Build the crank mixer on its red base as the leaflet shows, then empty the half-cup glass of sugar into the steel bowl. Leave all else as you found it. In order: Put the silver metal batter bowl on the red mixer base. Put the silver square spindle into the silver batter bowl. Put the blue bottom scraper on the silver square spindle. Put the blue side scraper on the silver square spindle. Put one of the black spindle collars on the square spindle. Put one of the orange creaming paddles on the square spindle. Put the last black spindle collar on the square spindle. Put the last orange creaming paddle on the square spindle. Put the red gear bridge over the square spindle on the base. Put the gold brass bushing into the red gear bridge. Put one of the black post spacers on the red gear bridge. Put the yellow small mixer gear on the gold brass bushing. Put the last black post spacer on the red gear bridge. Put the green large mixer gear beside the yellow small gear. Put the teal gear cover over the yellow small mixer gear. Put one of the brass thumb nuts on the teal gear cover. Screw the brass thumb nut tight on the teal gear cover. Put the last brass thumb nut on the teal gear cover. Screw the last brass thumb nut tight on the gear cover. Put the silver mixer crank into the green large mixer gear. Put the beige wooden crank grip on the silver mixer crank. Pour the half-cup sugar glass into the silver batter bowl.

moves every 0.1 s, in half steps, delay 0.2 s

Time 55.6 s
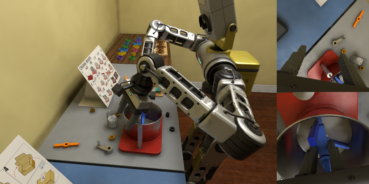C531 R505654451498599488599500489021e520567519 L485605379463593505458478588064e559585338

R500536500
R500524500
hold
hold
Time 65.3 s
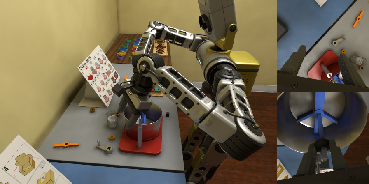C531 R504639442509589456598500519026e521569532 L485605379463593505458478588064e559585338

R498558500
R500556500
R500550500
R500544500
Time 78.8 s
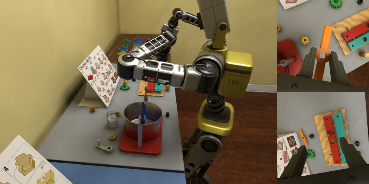C531 R543605596466593515593536490064e629579591 L516615502467589532570500572026e487579430

R498500498 L498500498 B500500537
R496500498 B500500548
B500500558
B500500566
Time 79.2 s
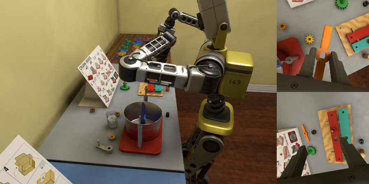C531 R534605592465593513593536496064e621579593 L514615496465589530565500576026e490579423

L500500498 B500500571
B500500575
B500500576
B500500574
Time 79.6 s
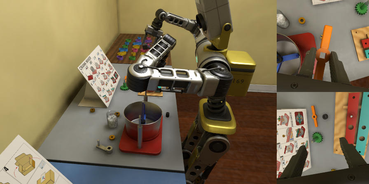C531 R507605575463593505592536517064e588579595 L509615477459589521547500588026e503579398

B500500570
B500500565
B500500557
B500500547
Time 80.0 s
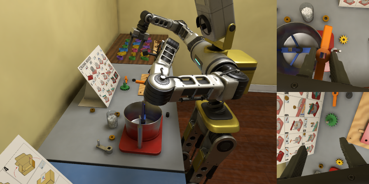C531 R487605556463593497587536534064e566579592 L508615460456589513528500596026e516579384

B500500536
L500500502 B500500524
R502500502 B500500511
hold
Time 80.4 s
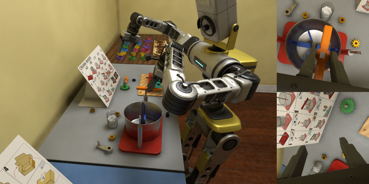C531 R475605539464593492581536547064e548579587 L510615447454589506514500599026e529579373

L500498502
hold
hold
L486512494
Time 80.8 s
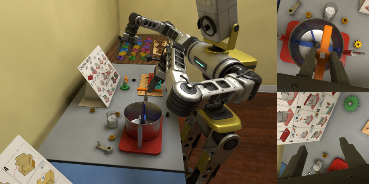C531 R474605537464593491580536548064e546579586 L510615446454589505512500599026e530578372

L472524490
L468532488500498498500
L472534490
L482534496
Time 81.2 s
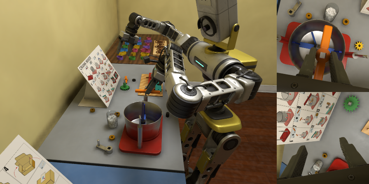C531 R474605537464593491580536548064e546579586 L506618444455589505512500599026e531582370

L492532498
L498526498
L500518500
L502514500
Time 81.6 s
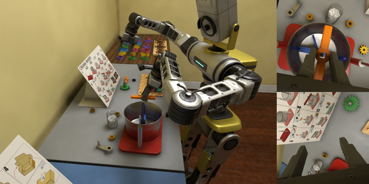C531 R474605537464593491580536548064e546579586 L503626443455589505511500599026e531586369

L500512500
L500508500
hold
hold
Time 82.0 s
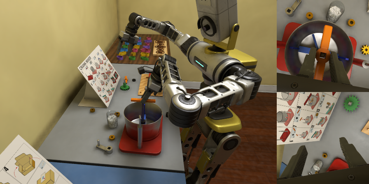C531 R474605537464593491580536548064e546579586 L503628443455589505511500599026e531587369

hold
L500522500
L500546500
L500560500
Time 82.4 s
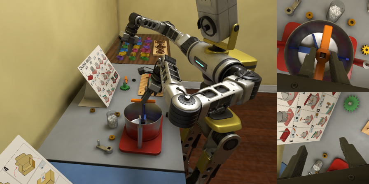C531 R474605537464593491580536548064e546579586 L503630443455589505511500599026e531588369

L500564500
L500564498
L500564498
L500560500
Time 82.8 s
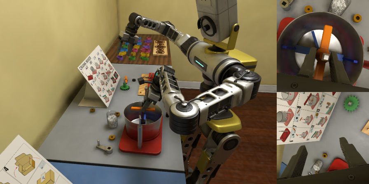C531 R474605537464593491580536548064e546579586 L503644443455589505511500599026e532596368

L500552500
L500538500
L500524500
L500512500
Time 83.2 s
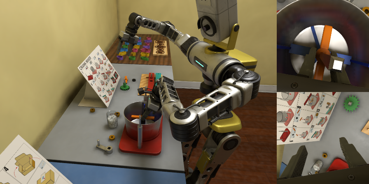C531 R474605537464593491580536548064e546579586 L503655443455589505511500599026e533602369

hold
hold
hold
R506520520496504496500 L500500500500500500538
R512542540490506490500 L500494500
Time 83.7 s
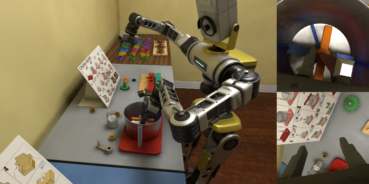C531 R474605537464593491580536548064e546579586 L503657443455589505511500599026e534603369

R517562558484510486500 L500472500
R519570566482512484500 L500446500
R521574570482512484500 L502432500
R521574570482512484500 L500428500
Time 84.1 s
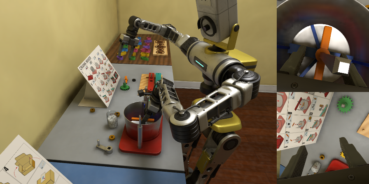C531 R476613545469594486584534542064e551586588 L503654443455589505511500599064e533601368

R521574572484512482500 L500426500
R519574572484512480500e522528500 L500424500
R519574570484514480500e518518500 L500424500
R519574570484512482500e510508500 L500426496500498500500
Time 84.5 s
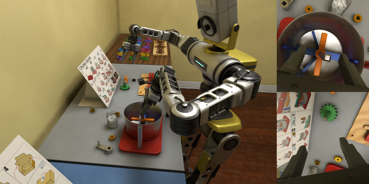C531 R481631562482595475592525529064e561596589 L503637443455589505511500599064e532591368

R523574572486512480500e498488502 L502438474502494498500
R521572572486512480500e484472502 L507454448502490498500
R519570568486512480500e472468498 L511468420502486498500
R519568566488512482500e454470495 L511474400502484496500
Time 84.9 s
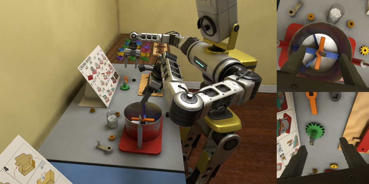C531 R486648578493593464598514517064e560594590 L503622439455589505508499600064e535584364

R517556558492510484500 L513480392504484496500
R511542544494508488500 L515482392504484496500
R506524524496504494500 L515482392502484496500
L513482392502484496500
